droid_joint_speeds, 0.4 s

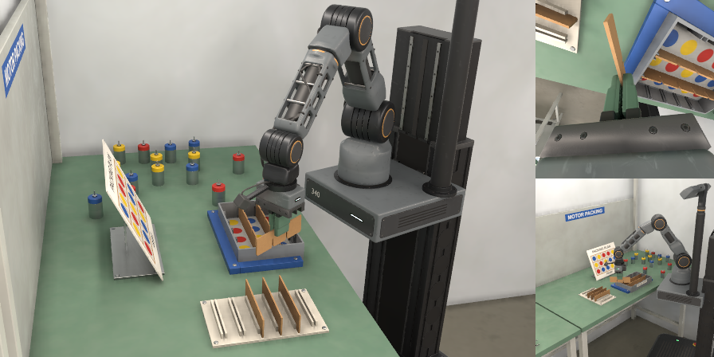R joints -24 27 107 0 48 10, 456 179 115, -4 -2 -100, 25 -97 1, 2. Torso joints 487. Base. Camera 1177 1202 770, -51 -76 -40, -84 54 3

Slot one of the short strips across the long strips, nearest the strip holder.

[0.24, -0.15, 0.24, 0.04, -0.07, 0.43, 1.00, 0.000, 0.000, 0.000, 0.000]
